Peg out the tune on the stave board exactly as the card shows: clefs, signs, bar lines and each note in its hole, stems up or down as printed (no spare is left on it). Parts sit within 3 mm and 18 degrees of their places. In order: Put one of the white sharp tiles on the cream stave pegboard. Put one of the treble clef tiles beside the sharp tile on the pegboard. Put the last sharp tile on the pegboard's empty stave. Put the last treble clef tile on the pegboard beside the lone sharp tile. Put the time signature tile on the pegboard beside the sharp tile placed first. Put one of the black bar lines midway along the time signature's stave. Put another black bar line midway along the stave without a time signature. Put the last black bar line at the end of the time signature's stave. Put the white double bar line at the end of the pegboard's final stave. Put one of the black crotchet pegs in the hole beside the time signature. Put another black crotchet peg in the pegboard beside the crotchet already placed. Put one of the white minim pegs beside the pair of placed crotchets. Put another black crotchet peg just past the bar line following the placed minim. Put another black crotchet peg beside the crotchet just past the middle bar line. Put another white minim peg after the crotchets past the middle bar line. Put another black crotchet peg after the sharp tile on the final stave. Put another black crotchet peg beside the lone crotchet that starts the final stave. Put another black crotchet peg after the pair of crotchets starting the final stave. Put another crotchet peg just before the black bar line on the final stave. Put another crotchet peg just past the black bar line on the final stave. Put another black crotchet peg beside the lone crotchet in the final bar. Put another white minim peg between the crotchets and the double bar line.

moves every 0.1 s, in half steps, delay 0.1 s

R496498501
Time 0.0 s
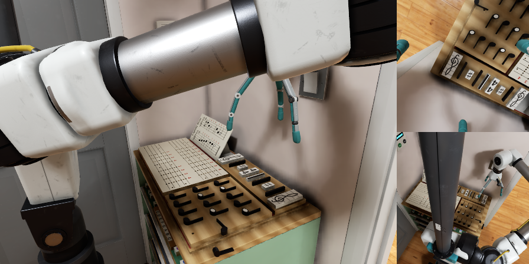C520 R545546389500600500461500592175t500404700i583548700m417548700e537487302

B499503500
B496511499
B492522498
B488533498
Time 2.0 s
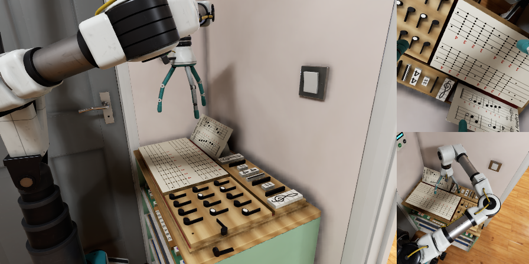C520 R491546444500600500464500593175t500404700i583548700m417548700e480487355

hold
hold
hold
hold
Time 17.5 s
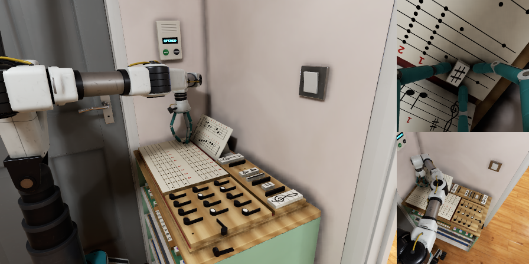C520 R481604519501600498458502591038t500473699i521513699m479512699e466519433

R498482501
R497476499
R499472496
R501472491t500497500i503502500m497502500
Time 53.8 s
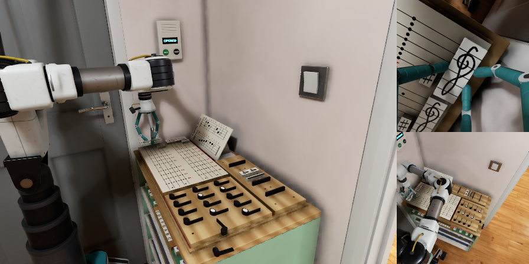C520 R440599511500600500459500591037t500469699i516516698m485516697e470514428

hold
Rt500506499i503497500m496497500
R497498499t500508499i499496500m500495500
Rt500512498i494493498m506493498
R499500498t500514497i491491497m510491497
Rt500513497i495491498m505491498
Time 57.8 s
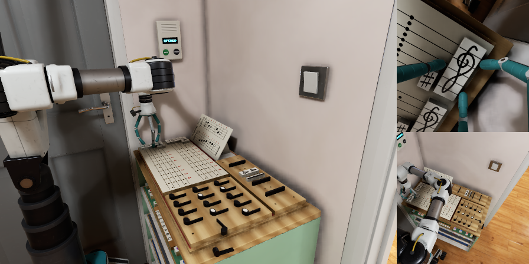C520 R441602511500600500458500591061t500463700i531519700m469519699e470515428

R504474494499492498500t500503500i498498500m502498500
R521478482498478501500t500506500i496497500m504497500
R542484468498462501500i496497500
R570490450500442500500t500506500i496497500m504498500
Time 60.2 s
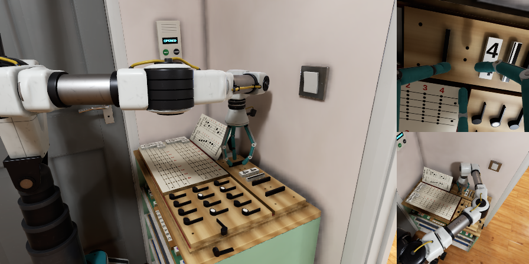C520 R536598442500600500514500401043t500472700i524514699m476514699e486515369

R550506461499452498500
R527504480499472498500
R512502492
hold
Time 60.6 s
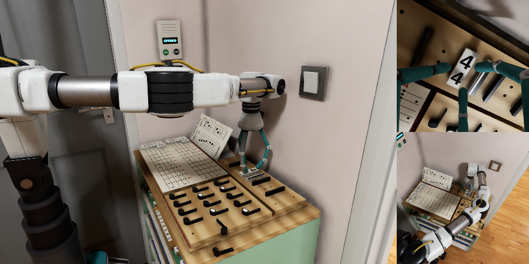C520 R544599436500600500540500408043t500472700i524514699m476514699e486516368

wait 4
R496496501
hold
hold
R496504499
R497512499
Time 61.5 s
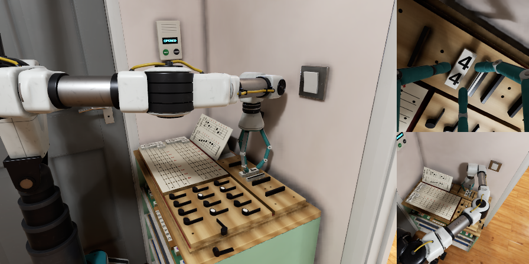C520 R545599435500600500541500409043t500472700i524514699m476514699e486516368

R497522499
R497526499
R496522499
R498514501
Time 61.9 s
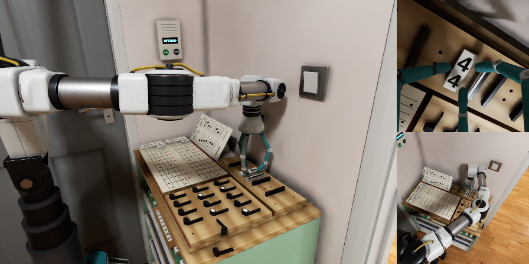C520 R545603435500600500541500409043t500472700i524514699m476514699e486518369

R498506501
hold
hold
Rt500503500i498499500m502499500
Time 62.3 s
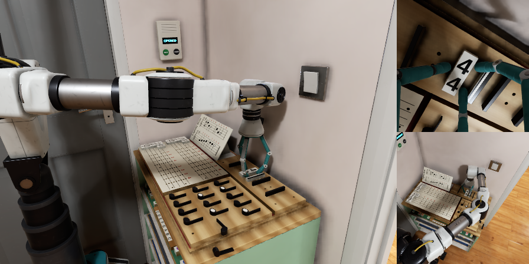C520 R545605435500600500541500409043t500472700i524514699m476514699e485519369

Rt500506500i496497500m504497500
hold
Rt500506500i496498500m504498500
Rt500501500i496498500m504498500
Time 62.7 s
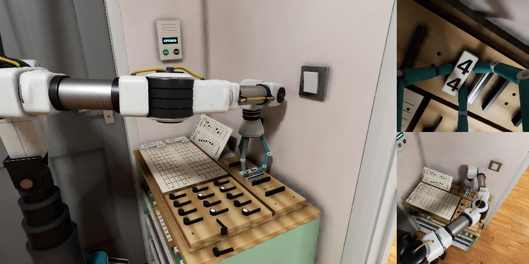C520 R545605435500600500541500409034t500477700i520512700m480512699e485519369

Rt500502499i499499500m501499500
Rt500508497i493494497m507495497
Rt500515495i486490494m514491494
R496496501t500519494i481487492m518488493
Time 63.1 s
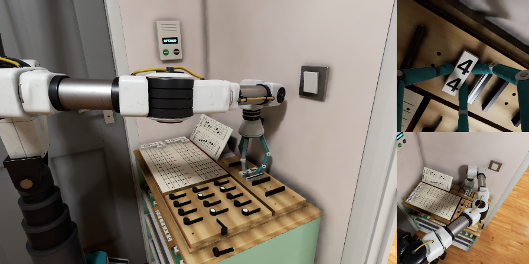C520 R545605435500600500541500409029t500478699i517511699m483511699e485519369

R496490501t500519494i486488494m513488495
R498482501i492488496m507488497
R498472501i492490496m508490496e501484504
R498464501t500518495
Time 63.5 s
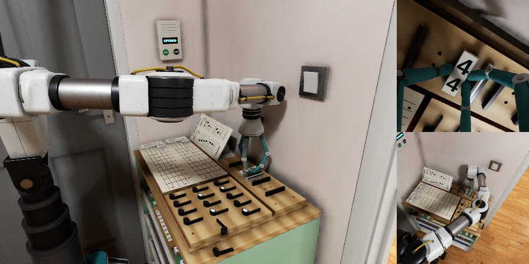C520 R545604435500600500541500409017t500478699i506510696m493510696e485519369

R497462499
R496466499
R496476501
hold
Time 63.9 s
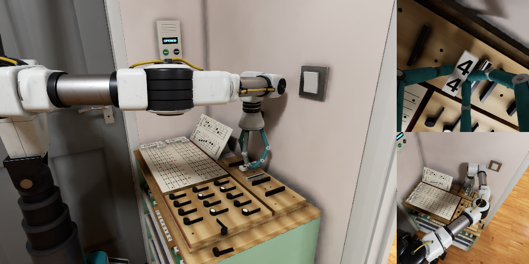C520 R545598435501600500541500409017t500479699i506510696m494510696e486515368

hold
hold
hold
R492496503i493488496m507489496
R486494507
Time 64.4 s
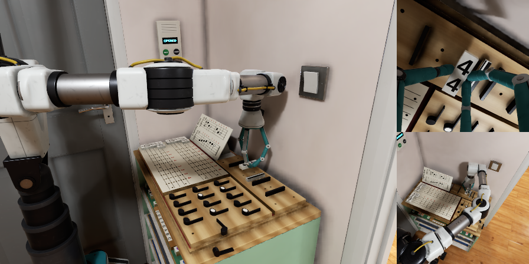C520 R545597435500600500541500409017t500479699i506510696m494510696e486514368

R467492520501500502500
R447490535
R420490555
R400488571
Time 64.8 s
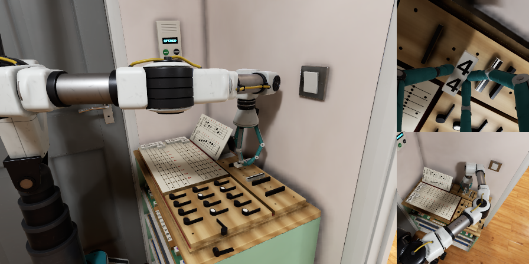C520 R539597439500600500541500409017t500479699i506510696m494510696e486514368

R387490584501498502500
R385492591
R390494598501500504500
R394496604
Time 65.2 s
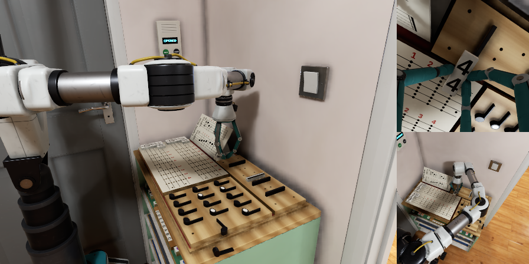C520 R521596453499600500541501409017t500479699i506510696m494510696e486513370

R401498611503500503500
R402498614
R407498617
R407498617501500504500
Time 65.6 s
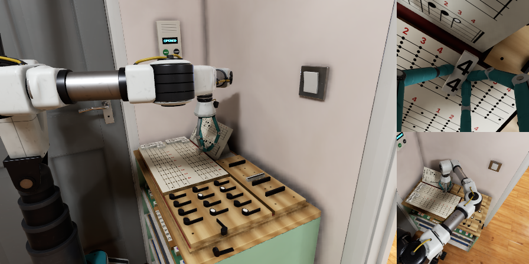C520 R504595472498600502541502409017t500479699i506510696m494510696e486514382

R407498617e480502602
R408498614
R411500609503500501500
R419504602
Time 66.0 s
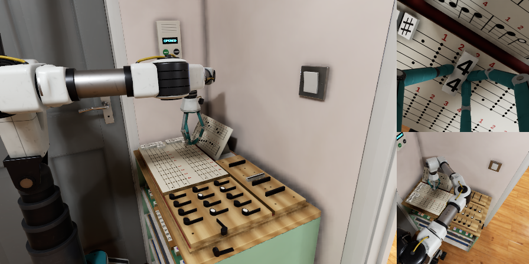C520 R488595491496600502541503409017t500479699i506510696m494510696e482514400

R435510582
R453512559i494488496m506488496
R471514533i494490496m506490496
R484516516502500499500
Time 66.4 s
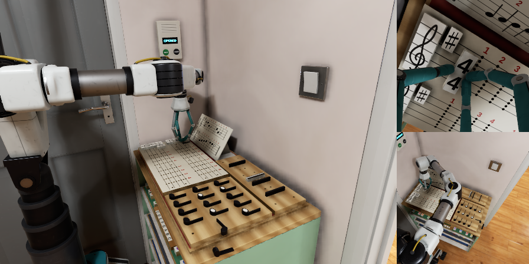C520 R478597505496600502541504409016t500479699i505510695m495509696e478515413

R494514506
R496510501t500516495i495490497m505491497
hold
Rt500515495i496491497m504491497
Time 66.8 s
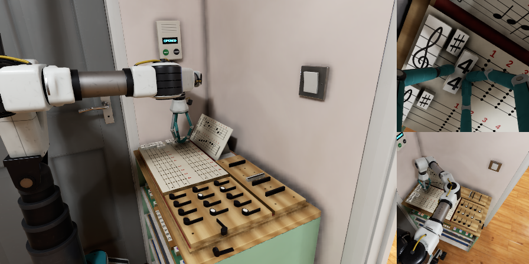C520 R477600506496600503541504409016t500479699i505510696m495510696e477517415

hold
Rt500515496
Rt500516496i495489497m505490497
Rt500516495i494489496m506489496
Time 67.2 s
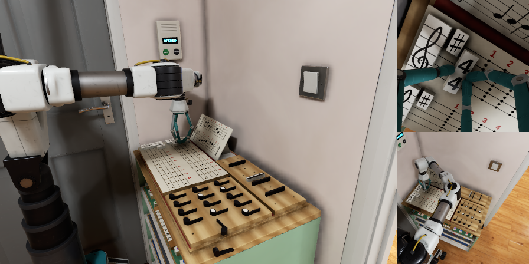C520 R477600506496600503541505409016t500480699i505510696m495510696e477517415

R498496501
R498492501i495489497m505490497
R499492503497500499500t500515496i495490497
R497492503492500496500
R495496504487500494500
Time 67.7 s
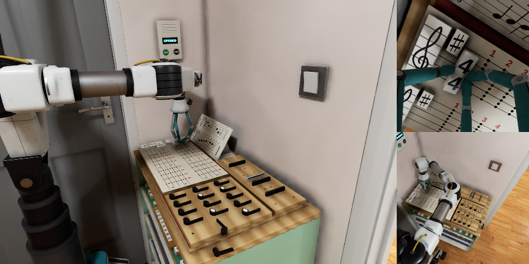C520 R477599506496600503541504409016t500480699i505510696m495510696e477517415

R496496506482500491500i496490497m504490497
R496496506480500490500t500514496i497491497m503491497
R498496505482500489500i498491498m502491498
R497496503487500492500t500513496
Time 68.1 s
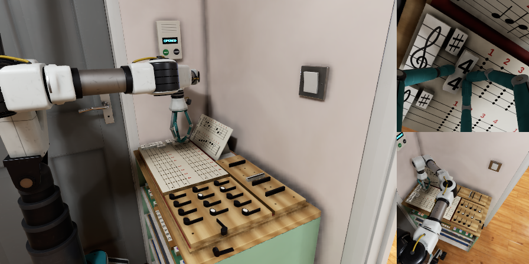C520 R477599506500600494541495409016t500480699i505510696m495510696e473515422

R499498503492500494500
hold
Rm503491498
hold
